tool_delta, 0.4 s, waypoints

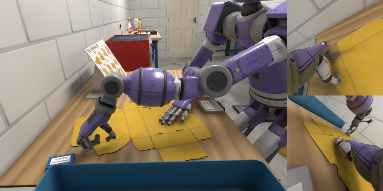R 138 447 707, -20 97 -17, -71 -26 -66, 29, tips 55 104 74, 27 143 98, 5 154 102, -17 144 99. L -162 396 513, 19 98 6, 94 -20 30, 29, tips 16 -17 107, 16 -78 107, 6 -44 75, -10 -40 66. Base. Camera 1210, -2 39 92, 100 4 0

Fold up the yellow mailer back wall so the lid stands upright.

R500491514511501500485t499500500i501496504m499480517r500495503 L499498509501500500501t500500501i500500501m500500500r500500500
